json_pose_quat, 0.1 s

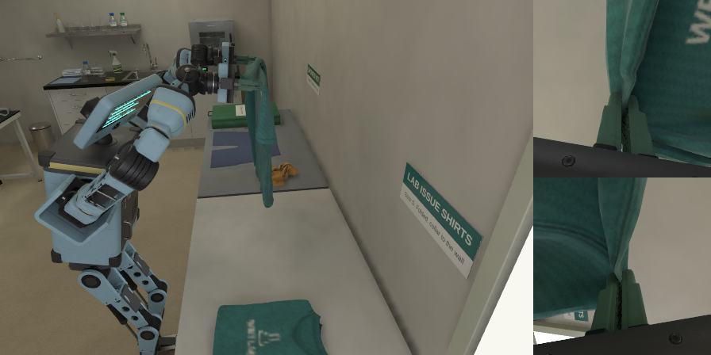R 613 -155 768, 99 1 -14, 13 26 96, 3. L 615 235 771, 99 -1 -13, -13 17 -98, 4. Base. Camera 554 -1188 1042, 6 86 -50, 100 -9 -3
{"right": {"position": [0.613, -0.155, 0.768], "rotation": [0.520, 0.458, 0.599, 0.402], "gripper": 0.003}, "left": {"position": [0.615, 0.235, 0.771], "rotation": [0.503, -0.480, 0.578, -0.427], "gripper": 0.004}, "base": [0.000, 0.000, 0.000]}

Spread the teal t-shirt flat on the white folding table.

{"right": {"position": [0.631, -0.158, 0.746], "rotation": [0.523, 0.460, 0.598, 0.398], "gripper": 0.004}, "left": {"position": [0.632, 0.240, 0.749], "rotation": [0.505, -0.483, 0.576, -0.424], "gripper": 0.003}}
